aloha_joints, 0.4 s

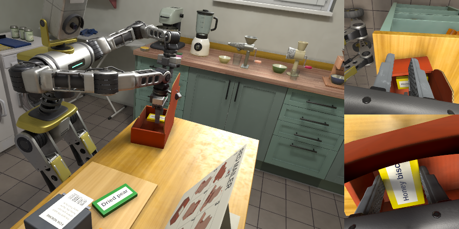R joints 95 -7 -100 63 -81 83 -117, 470 91 58, 1 0 -100, 9 -100 0, 53. L joints 124 58 -113 99 -66 88 -67, 439 273 181, 0 -14 -99, 97 -26 4, 24. Torso joints 380. Base. Camera 773 -940 648, -20 86 -47, 96 28 10
[2.157, 1.005, -1.969, 1.719, -1.148, 1.544, -1.168, 0.22, 1.664, -0.116, -1.743, 1.092, -1.416, 1.446, -2.036, 0.48, 0.380, 0.000, 0.000, 0.000]

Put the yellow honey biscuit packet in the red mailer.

[2.157, 1.005, -1.969, 1.720, -1.148, 1.544, -1.168, 0.22, 1.596, -0.126, -1.784, 1.075, -1.458, 1.385, -2.038, 0.46, 0.380, 0.000, 0.000, 0.000]
